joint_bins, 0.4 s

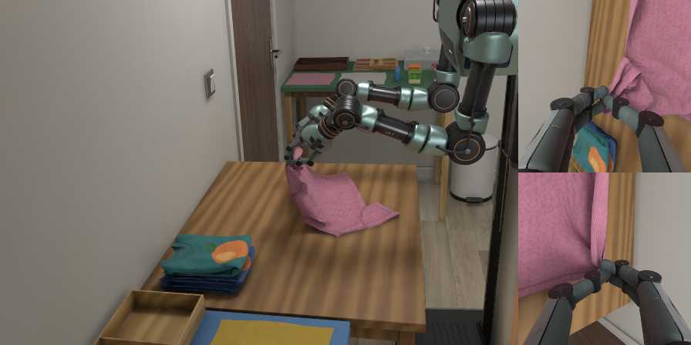R joints -1 -3 103 17 -60 -12, 563 -155 149, 65 29 -70, 73 1 69, 0, tips 0 -1 142, 12 2 143, -12 12 147. L joints 1 -5 112 15 -70 -7, 564 150 211, 66 -29 -69, -73 -1 -69, 0, tips 0 7 146, 12 -3 146, -12 -5 146. Torso joints 851. Base. Camera 416 1729 861, 14 -91 -39, -99 -13 -7

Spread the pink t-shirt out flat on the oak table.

151 128 98 126 123 126 0 128 128 128 128 128 128 128 128 128 148 130 97 130 132 134 1 128 128 128 128 128 128 128 128 128 128 128 128 128
